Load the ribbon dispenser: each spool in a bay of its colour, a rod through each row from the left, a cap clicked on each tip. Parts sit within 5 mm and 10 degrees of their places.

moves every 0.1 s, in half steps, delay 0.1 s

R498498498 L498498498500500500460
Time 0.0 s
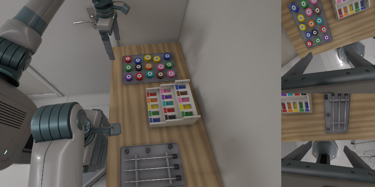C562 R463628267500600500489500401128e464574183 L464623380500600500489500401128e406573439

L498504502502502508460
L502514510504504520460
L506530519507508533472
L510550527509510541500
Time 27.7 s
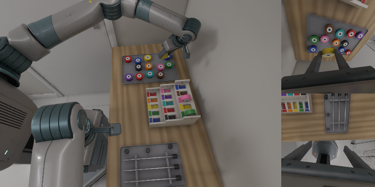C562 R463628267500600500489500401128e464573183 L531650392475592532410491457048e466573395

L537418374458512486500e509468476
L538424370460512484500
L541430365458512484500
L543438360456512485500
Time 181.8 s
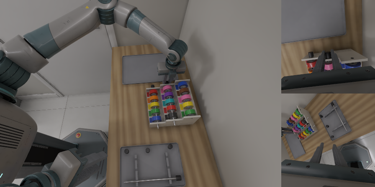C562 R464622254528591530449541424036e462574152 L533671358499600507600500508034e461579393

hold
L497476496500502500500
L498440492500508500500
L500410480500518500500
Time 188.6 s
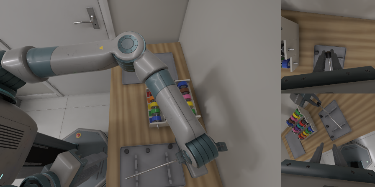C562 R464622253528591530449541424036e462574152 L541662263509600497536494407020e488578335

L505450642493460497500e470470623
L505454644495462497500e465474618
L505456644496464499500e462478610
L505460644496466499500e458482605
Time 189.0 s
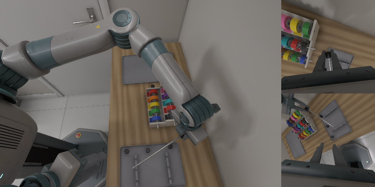C562 R464622253528591530449541424036e462574152 L542655286511599496555491417020e482573355

L505460644496468499500
L505462644497470496500
L506464646497470496500
L506466646497470496500e448494586
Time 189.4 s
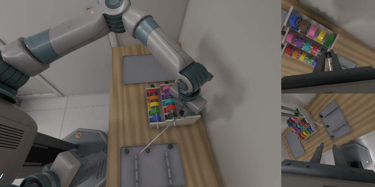C562 R464622254528591530449541424036e462574152 L544649309513599496568488428020e474571372

L506468646497470496500e449498580
L508470645497470496500e448498574
L506472648497470496500e451500567
L506474648497470496500e450502563
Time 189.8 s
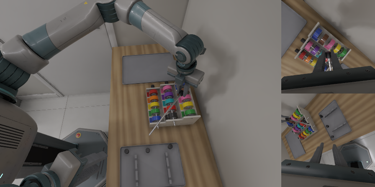C562 R464622254528591530449541424036e462574152 L545645333516599496579485441020e465570385

L504476648499470496500e453504557
L506478648499470496500e452506553
L504482648499470496500e458506545
L504484648499470496500
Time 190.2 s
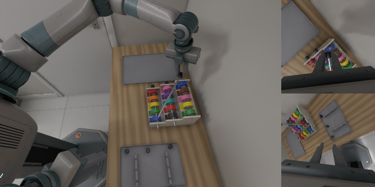C562 R464622254528591530449541424036e462574152 L547641356518598498587483455020e457571395

L502488649499470494500
L502492649499468494500
L502498649499468494500
L500504649499466494500e476512523
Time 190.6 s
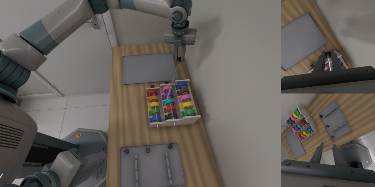C562 R464622254528591530449541424036e462574152 L548640380521598500593480470020e450573402

L498512647501464494500
L494520646501460494500
L490532641500456492500
L487550633500456492500
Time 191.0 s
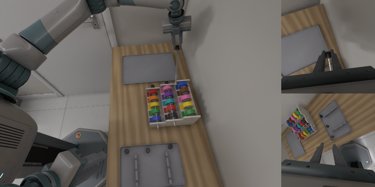C562 R464622254528591530449541424036e462574152 L548643404524597504597477491020e446576405

L493572614503464493500
L504588587501478496500e517542492
L507590554e521536485
L507580525502496498500
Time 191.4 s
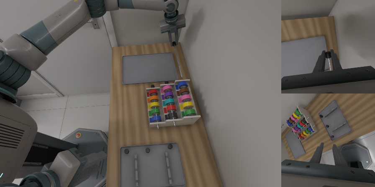C562 R464622254529591530449541424036e462574152 L548657420525597508597475506020e446582406

L503552505
hold
hold
hold
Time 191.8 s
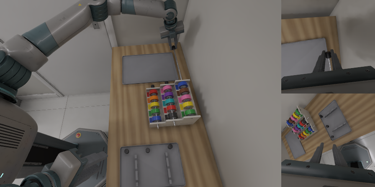C562 R464622254528591530449541424036e462574152 L549663421526596509596474506020e447584406

hold
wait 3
L497494495
hold
L497494495
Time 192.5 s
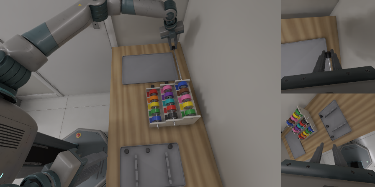C562 R464622254528591530449541424036e462574152 L549664421526596509596474506020e447584406

hold
hold
L498496490
L499496486
L498496480
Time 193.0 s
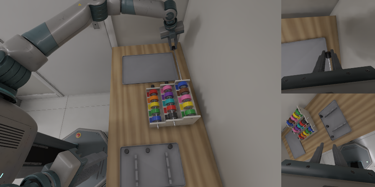C562 R464622254528591530449541424036e462574152 L549663420526596509596474506020e447584406

L500496480
L499496484
hold
hold
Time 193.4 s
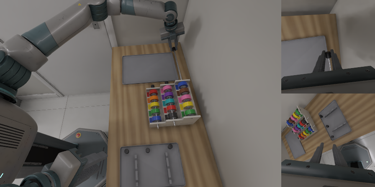C562 R464622254528591530449541424036e462574152 L549663418526596509596474506020e447584406

hold
L498496482
L499496465
L501496447498500500500
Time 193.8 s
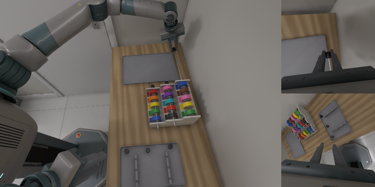C562 R464622254528591530449541424036e462574152 L549663416526596508596474506020e447584406

L501496434
L502496422
L503496416
L504496409e527488480
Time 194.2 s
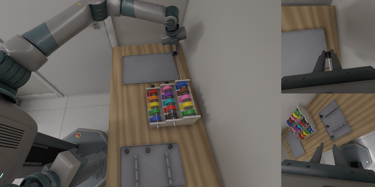C562 R464622254528591530449541424036e462574152 L550663405526596508596474507020e448583405

L505496405
L504496403
L504498401
L504498403
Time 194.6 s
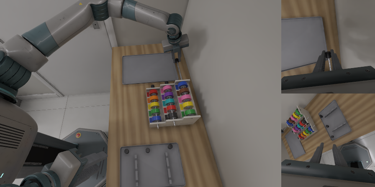C562 R464622254528591530449541424036e462574152 L551663390526596508596474507020e451581402

L504498401
L504496401
L504496403e539490463
L506496403
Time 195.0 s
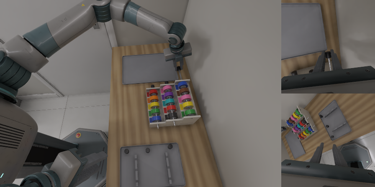C562 R464622254528591530449541424036e462574152 L552663374525596508596474507020e456581398

L505496407
L504496420
L501496436
L500496461
